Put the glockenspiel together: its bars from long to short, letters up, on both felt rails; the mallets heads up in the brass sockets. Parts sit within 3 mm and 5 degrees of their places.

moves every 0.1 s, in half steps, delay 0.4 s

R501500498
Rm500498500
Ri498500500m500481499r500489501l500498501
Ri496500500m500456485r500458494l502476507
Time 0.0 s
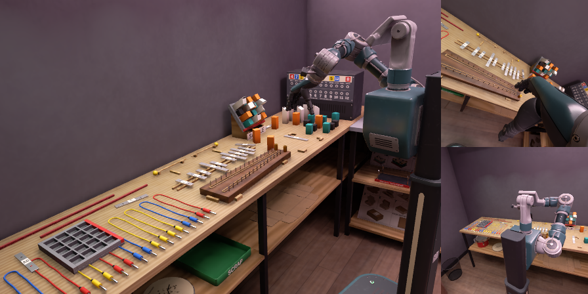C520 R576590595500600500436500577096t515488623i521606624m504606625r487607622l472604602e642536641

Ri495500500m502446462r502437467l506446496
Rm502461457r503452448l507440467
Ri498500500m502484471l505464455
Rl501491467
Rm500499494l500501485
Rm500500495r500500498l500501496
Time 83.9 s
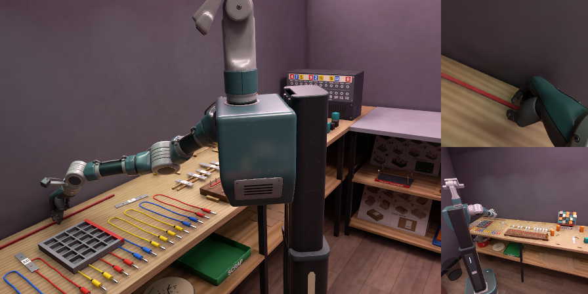C520 R338664534482596479424500565007t515531624i515562626m507544574r490540566l479539560e448607526

R503498499
hold
Ri499503500
hold
Ri499503500
hold
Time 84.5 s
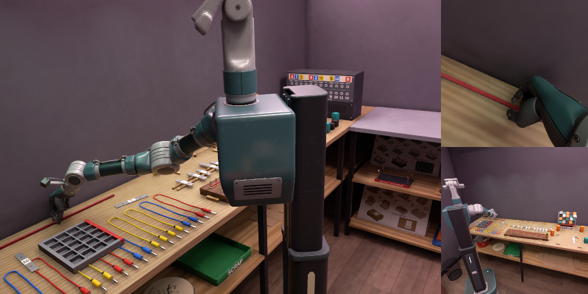C520 R338664534483596479424501565009t515530624i515564625m507544574r490540566l479539560e448607526

hold
Rt500504501i500498501
hold
Rt500504500i500496500
Rt500506500i501494500
R503498497i501494500
Rt500505500i501494500
Rt500506500i501494500
Rt501505498i501494498r500500499l500500499
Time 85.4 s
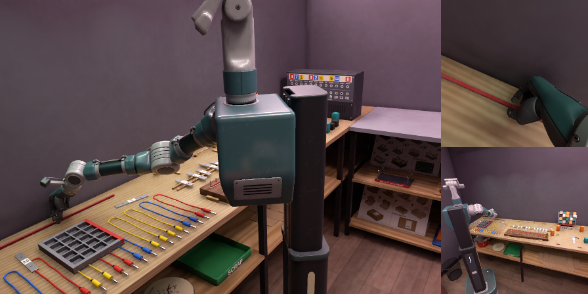C520 R338663534483596479424501565004t515534625i515562626m507544574r490540566l479539560e448607526

Rt501509497i502490496m500500498r500500497l500500497
Rt501511496i502488495m500500497
Rt501511496m500500497r500500497l501500497
Rm500500497r500500497
Rm500500497r500500497l501501498
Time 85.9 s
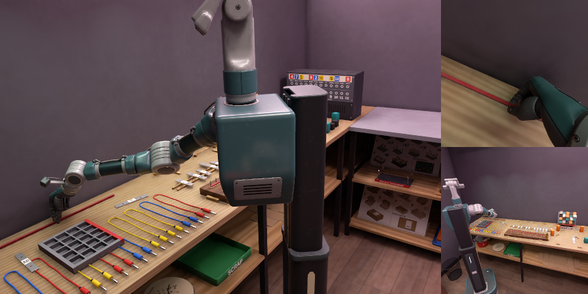C520 R338663534483596478424501565000t515538625i516558627m506544574r490540566l479539559e448607526

Rm500500497r500500497l500500498
hold
Rm500500497r500501497l500500498
hold
Rm500500497r500501498l500501498
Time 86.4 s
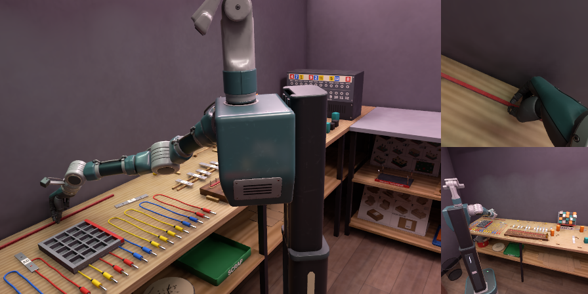C520 R338664534483596478424501565000t515538625i516557626m507544569r490540561l479540555e448607526

hold
R503496499m500501498r499501498l500501499
R503492499
R503484499
R503478499
R504472499
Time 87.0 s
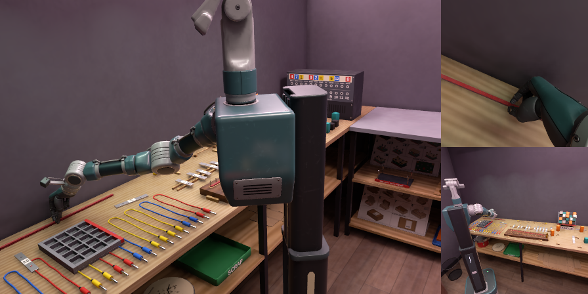C520 R338664534483596478424501565000t515538625i516557626m507544564r491541557l478541552e448607526

R505468498e500488513
R503468497e498488512
R503474499
R503484499
hold
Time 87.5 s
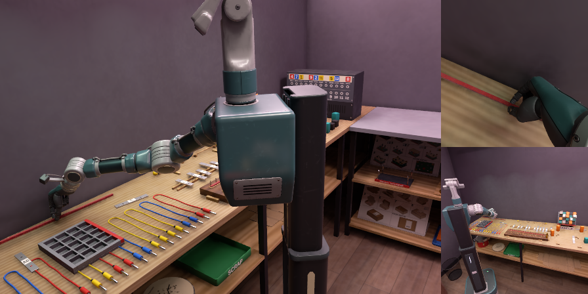C520 R338659534483596478424501565000t515538625i516557626m507545563r490542556l478541551e449605528

hold
hold
hold
hold
R503492497
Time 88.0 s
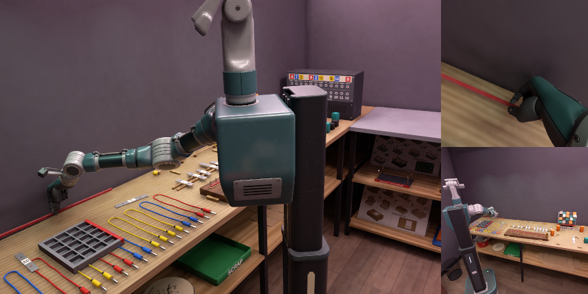C520 R338655534483596479424501565000t515538625i516557626m507545563r490542556l478541551e449604530

R503488497
R503484499
R503486499
hold
hold
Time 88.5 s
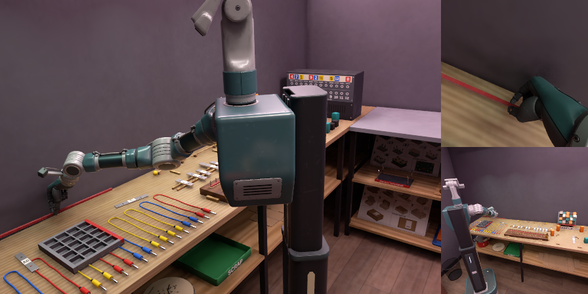C520 R338654534483596478424501565000t515538625i516557626m507545563r490542556l478541551e449604530

hold
R503492497
R503480497e497480497
R503464499e495462496
R503450499e495450496
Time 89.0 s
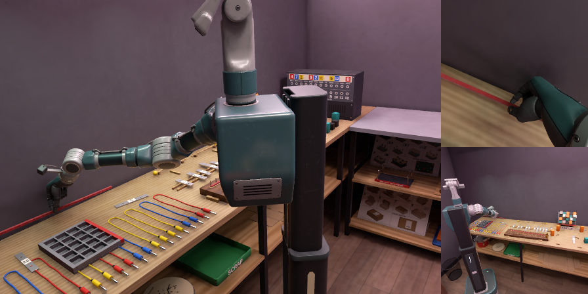C520 R338652534483596478424501565000t515538625i516557626m507545563r490542556l478541551e449604530

R503444497e496450499
R503444499e496452499
R503450499e496454499
R503456499t502511496m500500499r500501500l500501499e495456496
R503462499e496456494
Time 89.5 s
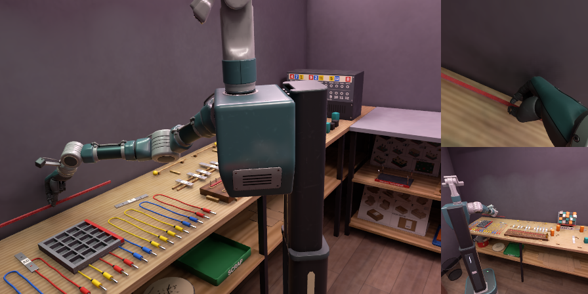C520 R338643534483596478424501565000t515538625i516557626m507545563r490542556l478541551e449595531

R503472497e496462492
hold
hold
hold
hold
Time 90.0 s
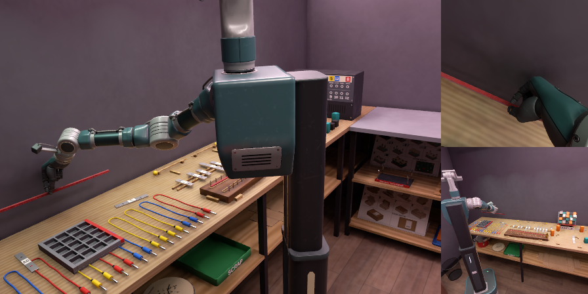C520 R338632534483596478424501565000t516538624i516557626m507545563r490543556l478542551e449584530

hold
R509492503
R517490511
R531490520
R545490529503500499500
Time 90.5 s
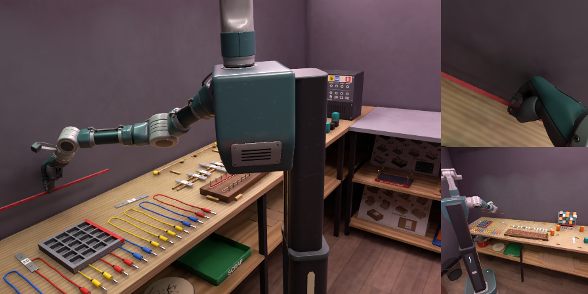C520 R338632534483596478424501565000t516538624i516557626m507545562r490543556l478542551e449584530

R562490541
R575492550
R588494557501500498500
R595494560
R597494560501498498500e586474567
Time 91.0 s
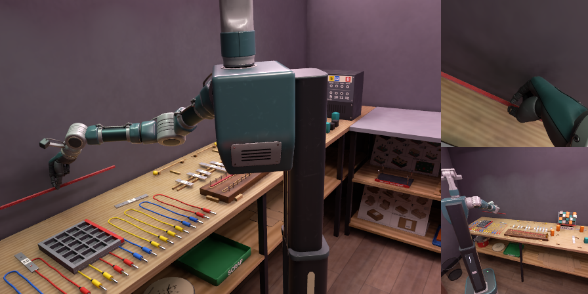C520 R347630540483597480424501565000t516538624i516557626m507545562r490543556l478542551e458585539

R598496559501498498500e587460565
R599498557501500498500
R599498555501500496500
R600498553
R602498554
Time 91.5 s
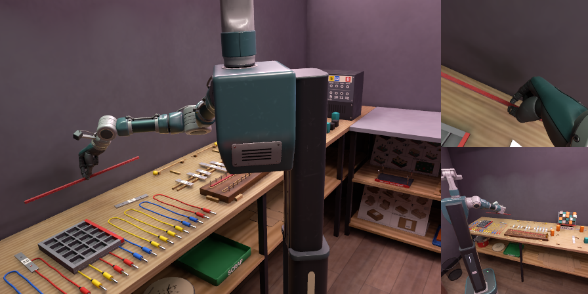C520 R371629556485597480424501565000t516538624i516557626m507545562r490543556l478542551e481580556

R603500552501500498500
R602498547503500497500
R601500543503498497500e506330508
R602500541e500352494
R606498542501500498500
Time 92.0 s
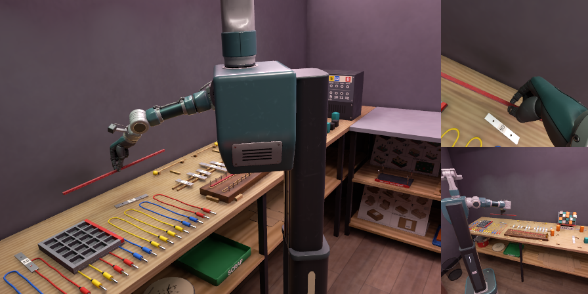C520 R397630570486597481424502565000t516538624i516557626m507545562r490543556l478542551e502557569

R610500542501500496500
R613502541
R612504536501500496500
R611504534501498496500
R611504534
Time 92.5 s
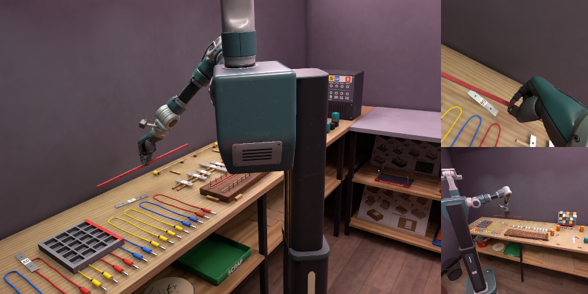C520 R423630582488598483423502564000t516538624i516557626m507545562r490543556l478542551e506524569

R614506532501500496500
R613506530501500496500
R611504527
R611504527501500496500
R612506525
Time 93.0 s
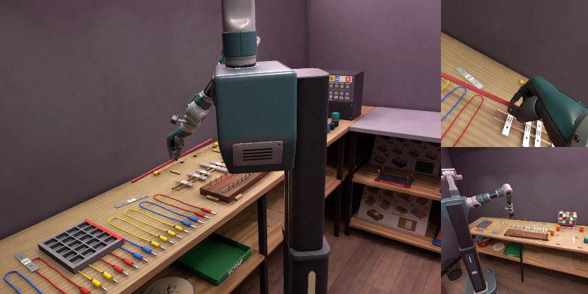C520 R452631592490598484423503564000t516538624i516557626m507545562r490543556l478542551e524520566

R611506523503498497500
R610504520
R612504519
R610506518501500496500
R609506516
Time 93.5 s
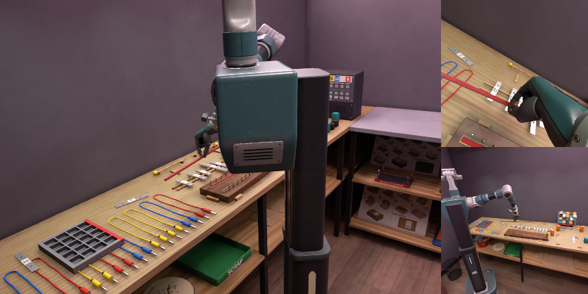C520 R481633599492599485423503564000t516538624i516557626m507545562r490543556l478542551e544520560

R608508513e549520471
R606508513503500499500e549528471
R595510509501500496500e539526476
R578512507501500496500e524524485
R552520504t503510496e515528493
